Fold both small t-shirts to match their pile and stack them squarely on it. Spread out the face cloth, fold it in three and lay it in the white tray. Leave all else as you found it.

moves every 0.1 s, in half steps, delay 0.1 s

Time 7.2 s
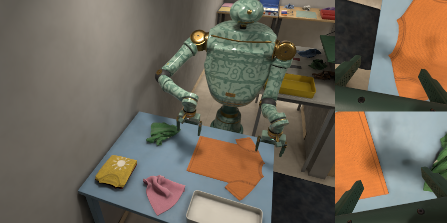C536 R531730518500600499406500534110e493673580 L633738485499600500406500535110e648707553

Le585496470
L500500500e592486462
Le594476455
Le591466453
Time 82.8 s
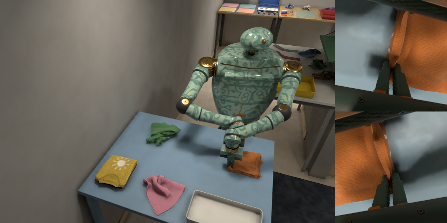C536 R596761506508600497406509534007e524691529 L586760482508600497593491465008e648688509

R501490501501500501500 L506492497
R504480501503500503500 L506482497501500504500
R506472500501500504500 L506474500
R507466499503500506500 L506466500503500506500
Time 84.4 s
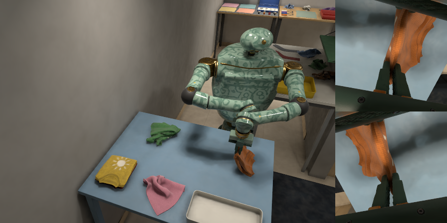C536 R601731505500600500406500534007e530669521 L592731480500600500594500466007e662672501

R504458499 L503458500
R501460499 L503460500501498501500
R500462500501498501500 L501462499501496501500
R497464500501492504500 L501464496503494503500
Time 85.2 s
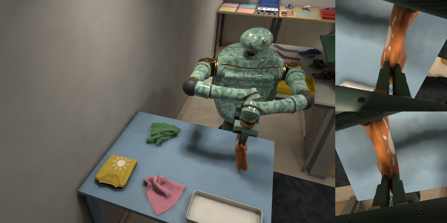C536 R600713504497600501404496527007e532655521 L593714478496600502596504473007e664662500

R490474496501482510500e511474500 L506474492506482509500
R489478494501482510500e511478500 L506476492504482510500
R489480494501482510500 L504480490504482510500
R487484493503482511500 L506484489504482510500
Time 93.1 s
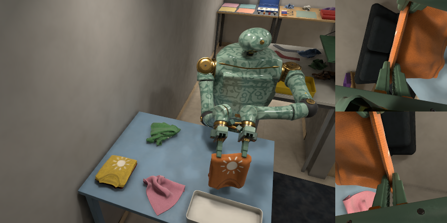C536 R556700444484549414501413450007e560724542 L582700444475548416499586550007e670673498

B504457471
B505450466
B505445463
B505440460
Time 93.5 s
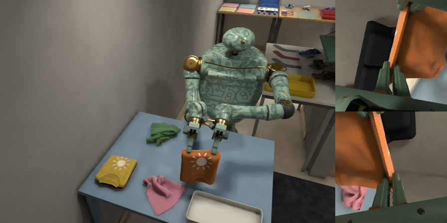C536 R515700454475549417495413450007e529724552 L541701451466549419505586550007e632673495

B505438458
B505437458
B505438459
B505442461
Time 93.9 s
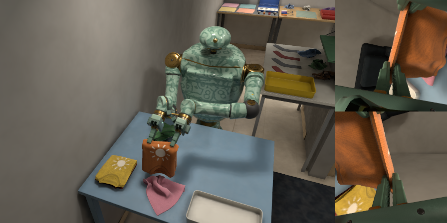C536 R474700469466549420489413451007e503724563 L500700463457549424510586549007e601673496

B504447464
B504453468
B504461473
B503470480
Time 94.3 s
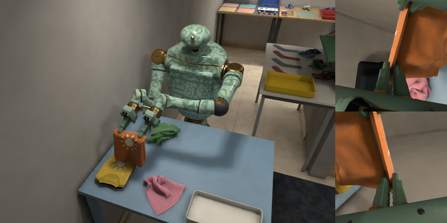C536 R438700487457549424484413453007e476724578 L463700479449548429516586548007e566673501

B502480487
B501490493
hold
hold
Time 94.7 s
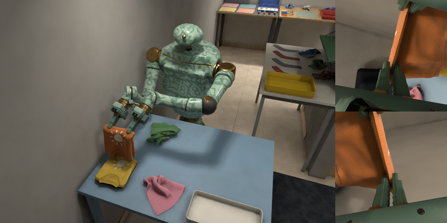C536 R427700494455549426483413453007e465724585 L451700485447548430517586547007e552673504

hold
hold
hold
hold
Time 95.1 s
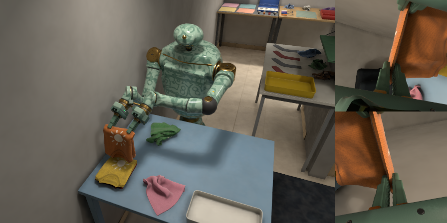C536 R427700494455549426483413453007e465724585 L452700485447548431517586547007e552673504

hold
hold
hold
hold
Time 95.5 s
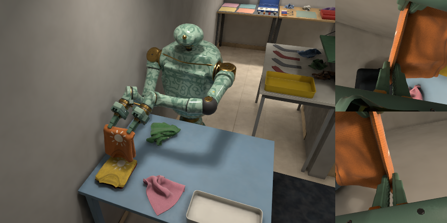C536 R427700494455549426483413453007e465724585 L452700485447548431517586547007e552673504

hold
R501498501
R501496501 L501496501
Re502510487 Le497508494
Re502518479 Le496516490
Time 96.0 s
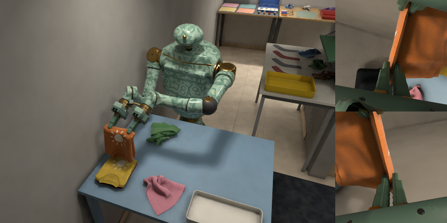C536 R427700494455549426483413453007e465725584 L452700485447548430517587547007e552674504

Re502522476 Le497518489
Re502518476 L500496500e496516490
R501498501e502516479 Le497514491
R500500500e502510487 L501500501
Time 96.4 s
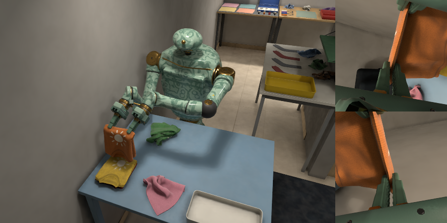C536 R427700494455549426483413453007e466728580 L452700485447549431517586547007e551677502

R499500501e500504494
L501498501
hold
hold
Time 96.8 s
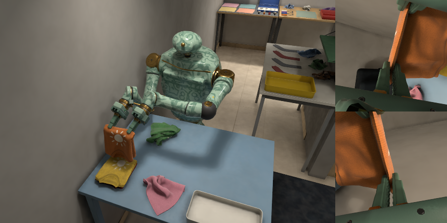C536 R427700494455549426483413453007e466730578 L452700485447548430517586547007e551678501

hold
hold
hold
hold
R497498497 L500498497
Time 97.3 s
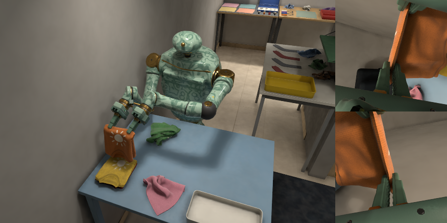C536 R427700494455549426483413453007e466730578 L452700485447548430517586547007e551678501

R496498493 L499498493
R493500487 L496498487
R492500480 L493498482497502500500
R489500474499500501500 L490500473
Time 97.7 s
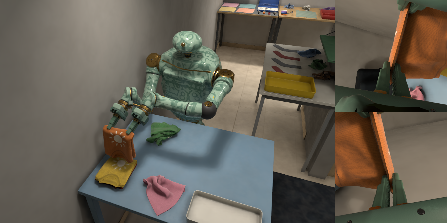C536 R426700491455549426483413453007e465729578 L451700482447548430517587547007e550678501

R487500470 L489500469499500501500
R485500467496500501500 L488500467497500503500
R485500465 L486500463
R485500462 L486500460
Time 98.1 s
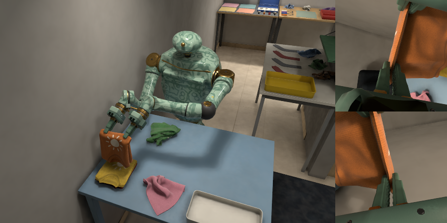C536 R423701484454548425483413454007e462726576 L448701475446547430517588545007e550679502

R483500460496502501500 L485500459496500501500
R483500460 L486500457
R483500460496500501500 L488500459497502503500
R485502462 L486500460497502503500
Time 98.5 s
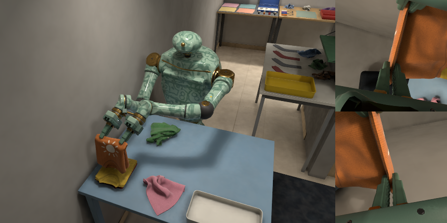C536 R419701474454546424484411457007e457720572 L444701465445545429516589544007e547679503

R485502465496500501500 L486502463496500501500
R485500467 L489500466496500501500
R486500472497500503500 L490500470
R490502473497500503500 L492502472496500501500
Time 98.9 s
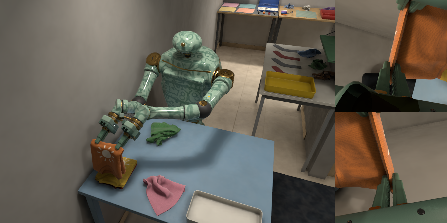C536 R416702466453544423485411458007e454714570 L441702457444543429516589542007e544679505

R490504476496500501500 L493504473
R490508476 L492508474497502503500
R489510474496500501500 L493510473497502503500
R490512476 L493512473496500501500
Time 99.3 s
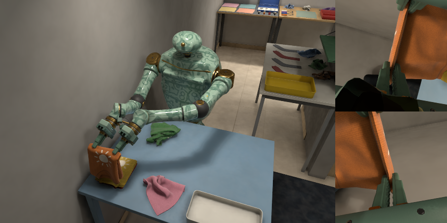C536 R415703461453542422485410460007e453711568 L439703452443541429515590540007e542680506

R489512477496500501500 L492512474496500501500
R489514477496500501500 L493514476496500501500
R492514477497500503500 L495516477496500501500
R493516479497500503500 L495514477496500501500
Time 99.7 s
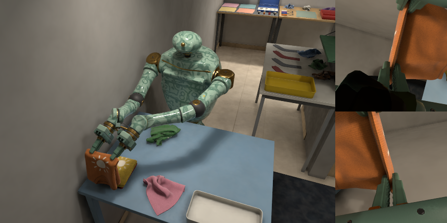C536 R412706455453540421486409462007e452707567 L437707446443539428514591538007e538682509

R492512483 L494512480
R493512487497500500500 L496512484497500503500
R494508489 L497510486
R497506491499502501500 L500506489497500500500
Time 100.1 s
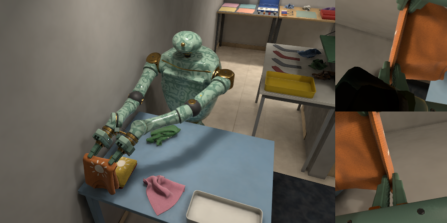C536 R411710451453538420487408464007e452702564 L435710442442536427513592536007e532684515

R499502496 L501502493
R499502499
hold
hold
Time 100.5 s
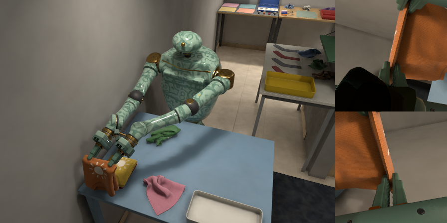C536 R410710450452538421487408464007e453700564 L435710441442536427513593535007e531684516

hold
hold
hold
hold
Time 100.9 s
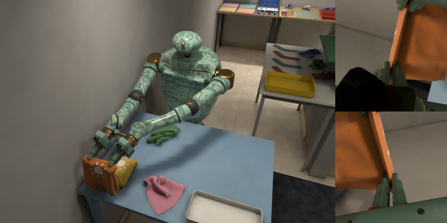C536 R410710450452538421487408464007e453700564 L435710441442536427513593535007e531684516

hold
hold
hold
hold
hold
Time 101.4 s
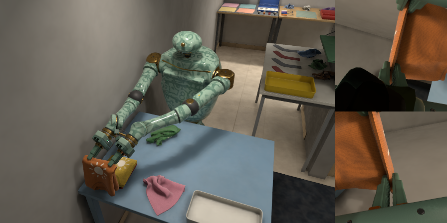C536 R410710450452538421487408464007e453700564 L435710441442536427513593535007e531684516

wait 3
R501502504 L504502501
R503506506 L504506504
R501512507500500500500 L506510506
R501514510 L506514509501500499500
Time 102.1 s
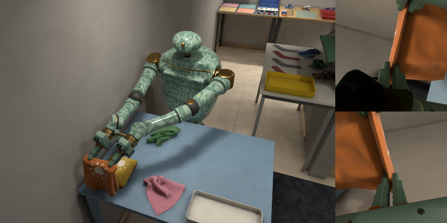C536 R411711450452538421487408464007e453701564 L435711441442536427513593535007e531684515

R504516513501500499500 L507514510
R506516514 L508514511503500500500
R506512517503500500500 L508514514503498500500
R506510520504502499500 L508512517503498497500e514498489
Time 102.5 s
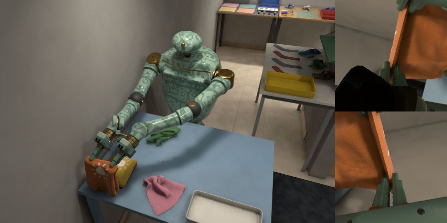C536 R412715452453538421486408463007e452706566 L436715444442537428514592537007e534686513

R507510524504502499500 L510508521506498497500
R510510527506500497500 L514506526506498497500
R510510530507500499500 L514508528506498497500
R510510530507500499500 L514510528506498497500
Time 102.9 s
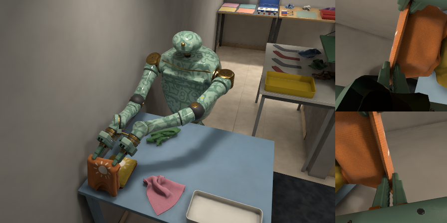C536 R413717457453542422485410460007e453712569 L438717448443541429515590540007e538686510

R511512531506502497500 L514512528507498496500
R512512533507502496500 L514512531507498496500
R514514534509500497500 L515512533506498497500
R514514534507500499500 L514514534507498496500
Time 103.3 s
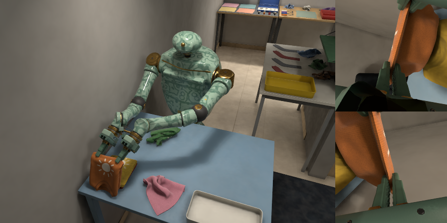C536 R416720464454547425483412456007e454718573 L440720455445546430516588545007e542687508

R512514533507500499500 L514514531507498496500
R511516531509500497500 L513514530507498496500
R510518530509502497500 L513516530507498496500
R510520527507502496500 L511518528507498496500e506502497
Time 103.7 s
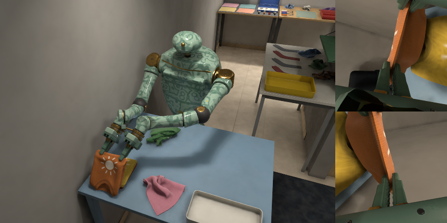C536 R418723471455552427482415451007e456724576 L443723462447551432518585550007e544689506

R510522527507500496500 L511522526507498496500
R510522527510498496500 L511520523507498496500
R510522524509498497500 L511520523507498496500
R510520521507500496500 L510518521506498494500
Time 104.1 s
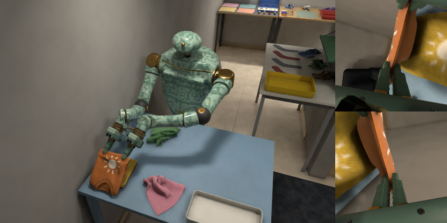C536 R420728477457558430480419445007e458729580 L445728468450557435520581555007e546691506

R506514517 L507514516504498496500
R503510511504500499500 L504508510504498499500
hold
hold
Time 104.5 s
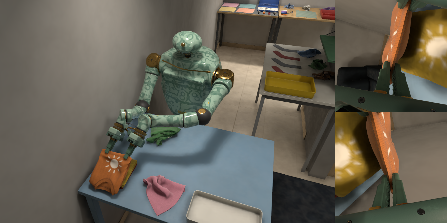C536 R421731480458561432479421442007e459730581 L446731471452560436521579558007e545692506

hold
R503502506 L503502503
R504508510501500499500 L506508509501500499500
R506514514504500499500 L507514513503500497500
R507520518504500499500 L508518517504498496500
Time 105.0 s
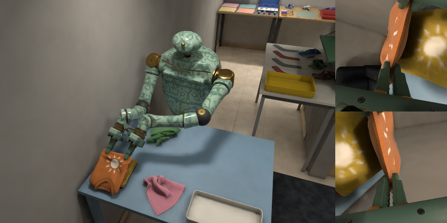C536 R422732481459561433479422442007e459731582 L447733472452560436521578558007e546693506

R508524520506500497500 L510522521506498497500
R508526523506502497500 L508524523506498497500
R510524521504502499500 L508524520504498496500
R507522518506500500500 L508522520
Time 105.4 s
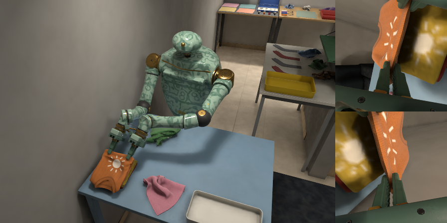C536 R423737485460565435477424439007e460734584 L448737476454564438522576561007e546695507

R506520517506500500500 L508520517504500499500
R507518516504500499500 L507518513
R506520514504500499500 L507518513503498497500
R503520514504500499500 L506518514503498497500
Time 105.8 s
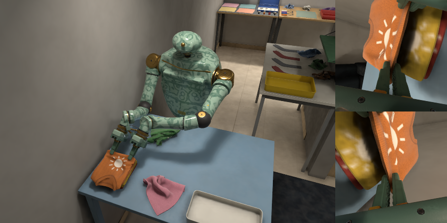C536 R425743489460567437477427436007e462737588 L450743480455566440523574564007e546698508

R504518513 L504518513503498497500e497500503
R504516513503500497500 L506516511503500497500
R504516513 L506514511503500497500
R504512510503502500500 L504514510
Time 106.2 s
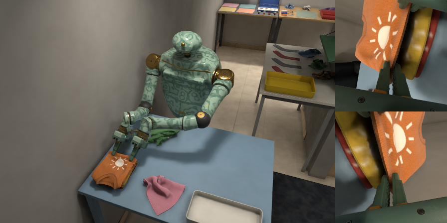C536 R426747491461569439476428434007e463738590 L450746482457568441524572565007e546698508

R501508507 L504508507503498500500
R501506504 L504504504
L503502503
hold
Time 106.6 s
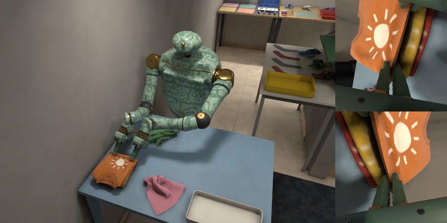C536 R426749493461570440475429434007e463739591 L451749484458569441524571566007e546700508

hold
R501500504 L503500503
R503500506 L504500504
R504500507 L506500509
R506500509 L507502510
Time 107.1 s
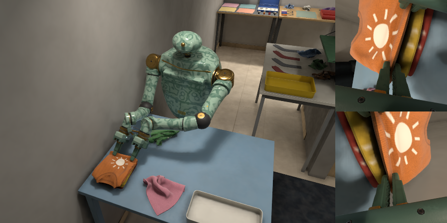C536 R427749493461570440475429434007e463740591 L451749484458569441524571566007e546700508

R506500511 L508502511
R506500511 L508500511
R506500509 L506500509
R504500507 L504500507
